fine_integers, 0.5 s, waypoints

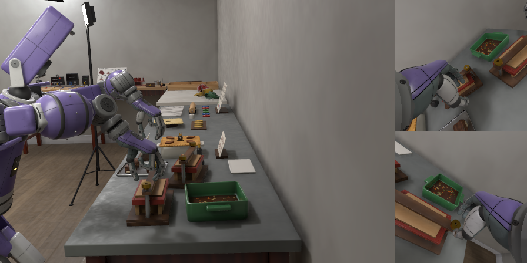R 527 -254 145, 2 2 -100, 100 -2 2, 38, tips 15 20 124, 24 73 126, 6 73 125, -10 41 64. L 500 105 184, 0 0 -100, -98 21 0, 37, tips 15 -21 124, 24 -73 126, 6 -73 126, -10 -40 66. Base. Camera 678 -1327 490, 0 98 -20, 100 0 -3
52661,-25419,14525,22477,21928,461,3822,1509,1981,12421,2431,7313,12592,644,7293,12540,-975,4073,6355,50013,10531,18429,19666,-24410,11,3710,1506,-2084,12436,2412,-7292,12565,602,-7295,12568,-978,-4026,6622,0,0,0

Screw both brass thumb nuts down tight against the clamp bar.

52616,-25350,15145,14394,27876,207,3856,1463,1972,12411,2429,7323,12590,641,7303,12537,-980,4056,6554,51493,2048,16713,21653,-22694,-120,3718,1517,-2109,12440,2409,-7298,12563,598,-7218,12570,-976,-4026,6632,3,1,0
